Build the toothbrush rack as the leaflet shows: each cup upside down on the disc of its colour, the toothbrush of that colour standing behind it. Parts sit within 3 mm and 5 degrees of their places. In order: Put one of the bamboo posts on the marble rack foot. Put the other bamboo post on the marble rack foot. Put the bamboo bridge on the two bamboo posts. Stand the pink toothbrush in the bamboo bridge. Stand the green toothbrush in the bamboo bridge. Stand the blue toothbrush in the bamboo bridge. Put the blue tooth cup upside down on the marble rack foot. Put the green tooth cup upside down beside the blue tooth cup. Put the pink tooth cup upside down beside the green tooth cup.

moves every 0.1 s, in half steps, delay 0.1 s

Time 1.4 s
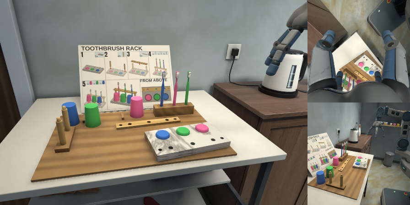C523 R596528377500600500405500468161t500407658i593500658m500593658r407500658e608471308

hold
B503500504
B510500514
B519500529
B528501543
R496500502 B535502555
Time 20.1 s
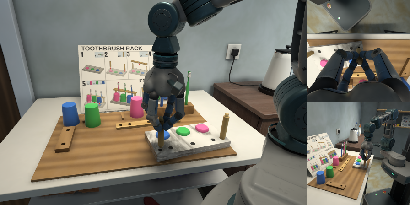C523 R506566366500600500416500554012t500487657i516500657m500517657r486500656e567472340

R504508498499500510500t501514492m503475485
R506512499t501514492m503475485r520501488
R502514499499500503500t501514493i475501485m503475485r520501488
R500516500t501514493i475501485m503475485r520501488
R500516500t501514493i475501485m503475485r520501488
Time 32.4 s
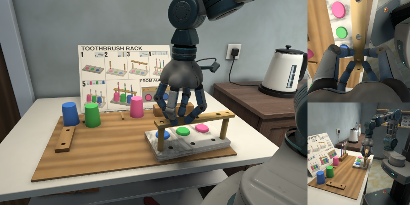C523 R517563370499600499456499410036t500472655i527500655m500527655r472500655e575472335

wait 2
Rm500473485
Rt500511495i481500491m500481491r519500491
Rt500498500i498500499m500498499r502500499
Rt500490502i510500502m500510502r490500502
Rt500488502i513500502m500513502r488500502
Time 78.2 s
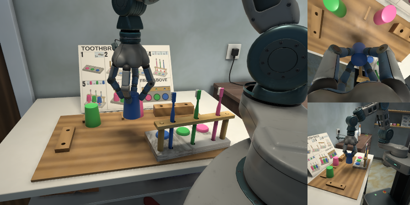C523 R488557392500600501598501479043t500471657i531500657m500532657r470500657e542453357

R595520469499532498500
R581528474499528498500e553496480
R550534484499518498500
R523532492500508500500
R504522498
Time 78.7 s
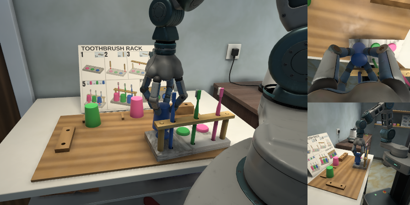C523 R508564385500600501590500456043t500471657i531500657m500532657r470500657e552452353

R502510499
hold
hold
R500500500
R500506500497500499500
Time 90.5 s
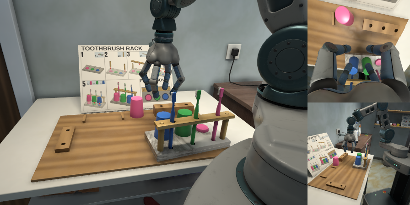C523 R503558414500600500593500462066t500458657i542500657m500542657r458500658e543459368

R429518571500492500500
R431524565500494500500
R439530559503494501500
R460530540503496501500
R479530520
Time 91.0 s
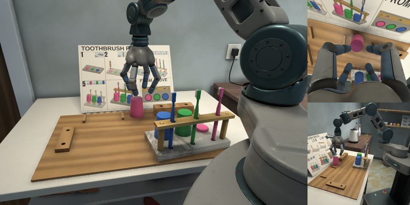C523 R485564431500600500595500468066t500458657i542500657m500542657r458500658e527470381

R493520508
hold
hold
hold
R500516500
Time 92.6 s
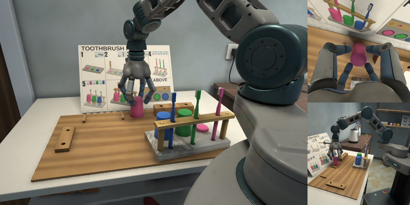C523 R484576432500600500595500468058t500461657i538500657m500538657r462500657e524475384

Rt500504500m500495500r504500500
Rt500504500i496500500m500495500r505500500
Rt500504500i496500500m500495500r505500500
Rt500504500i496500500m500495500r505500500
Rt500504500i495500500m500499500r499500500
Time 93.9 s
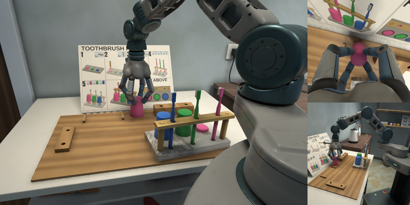C523 R484574432500600500595500468043t500469657i531500657m500530657r470500657e524474384

R529442495500502500500e535472481
R555442493e553466476
R578460489500504500500e564466474
R591482487500504500500
R598494483499506498500
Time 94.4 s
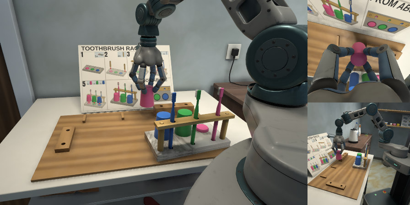C523 R500563430500600501594501465043t500469657i531500657m500530657r470500657e538465378

R598496476497506499500
R594498467498504501500
R590498456500504500500
R583498443499506498500
R576498434499506498500
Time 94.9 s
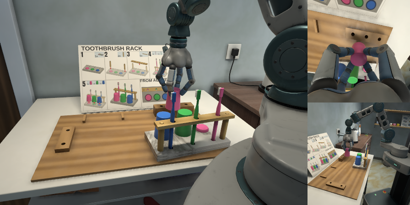C523 R525562420500600501592501461043t500469657i531500657m500530657r470500657e555457368

R567500427497506499500
R563500423497506499500
R556502424
R549508430500504500500e545488448
R533514452
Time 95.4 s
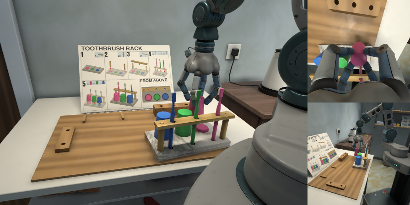C523 R541563401500600501590501457043t500469657i531500657m500530657r470500657e568451352

R520518473
R506516490497500499500
R503508496
hold
hold
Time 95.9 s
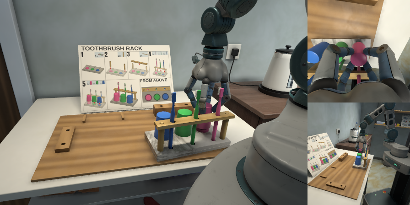C523 R544566397500600500590500456043t500469657i531500657m500530657r470500657e570451351

hold
R500508500
R501516497497502499500
R501518497
R500516500
hold
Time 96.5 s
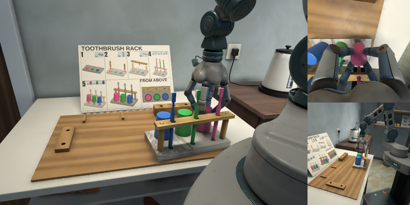C523 R544569397500600499589499455043t500469657i531500657m500530657r470500657e568452354

R500502500
hold
R500500500
Rt500508497i487500495m499486495r514500495
Rt500503499i496500498m500495498r505500498
Rt500499500i501500500m500501500r499500500
Rt500497500i503500500m500503500r497500500
Rt500495500i504500500m500504500r496500500
hold
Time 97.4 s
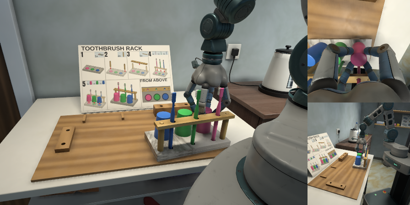C523 R544570397500600499589499455049t500466657i534500657m500533657r467500657e568452354

Rt500498500m500504500r497500500
Rt500499500i502500500r497500500
hold
Ri502500500r498500500
Rt500499500m500501500
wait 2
R498480501t500496500i504500500m500504500r496500500
R496458502
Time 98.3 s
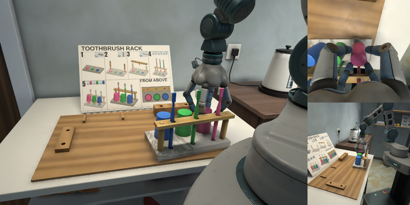C523 R544570397500600499589499455057t500462657i538500657m500538657r462500657e568453354

R490436503
R481424503
R469418506500500500500m500501500
R457416510
R450418513
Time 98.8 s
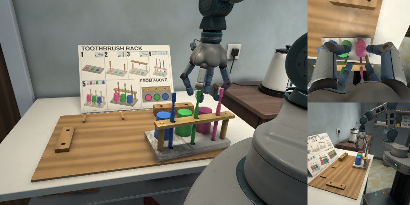C523 R540553398500600500589500455064t500458657i542500657m500542657r458500657e572449346

R446424514
R446430514500500500500
R451436511
R464452508
R476470506
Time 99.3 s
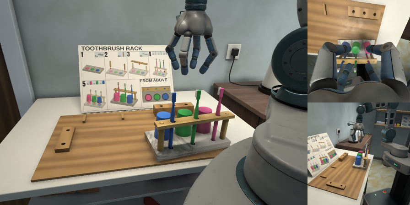C523 R526531401500600500589501455065t500458657i542500657m500542657r458500657e568449345

R486484503
hold
R498498501
hold
hold
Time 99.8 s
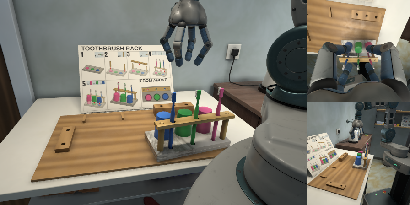C523 R523528402500600500589500455065t500458657i542500657m500542657r458500657e566449346

hold
hold
hold
hold
hold
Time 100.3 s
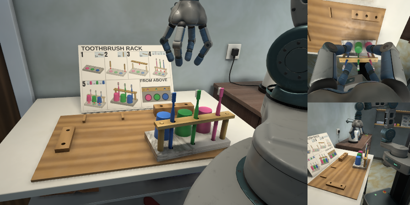C523 R523528402500600500589500455065t500458657i542500657m500542657r458500657e566449346

hold
hold
hold
hold
hold
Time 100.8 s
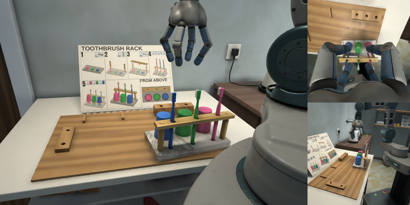C523 R523528402500600500589500455065t500458657i542500657m500542657r458500657e566449346

done
